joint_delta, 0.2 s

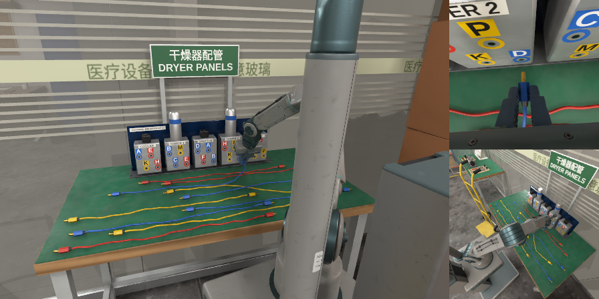R joints 47 45 45 95 -57 28 34, 694 -165 50, 50 -6 -86, -13 -99 0, 14. Torso joints 435. Camera -305 373 535, 85 -38 -36, -41 -91 1

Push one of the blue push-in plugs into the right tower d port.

R494514503478503508484486
